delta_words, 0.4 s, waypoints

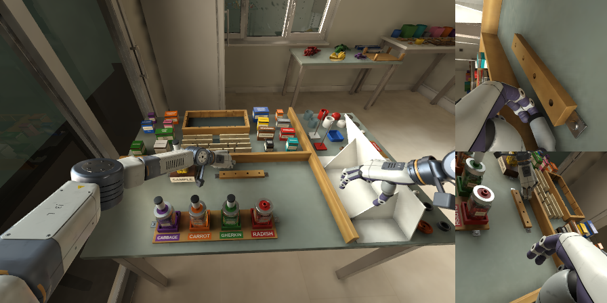R 386 465 284, 0 100 0, -73 0 68, 74, tips 15 2 124, 24 92 125, 6 92 125, -10 40 66, -22 39 59. L -24 670 564, -5 81 59, -100 -6 0, 42, tips 13 -18 124, 24 -75 125, 6 -74 125, -9 -40 61, -21 -39 54. Base. Camera 698, 0 72 70, 100 0 0

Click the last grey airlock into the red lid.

R right 1 open 1t500500500i500501500m500501500r500500500l500500500 L right 5 up 25 tipaway 0 open 4t500501499i500499500m500499500r500500501l501500500 B500500500
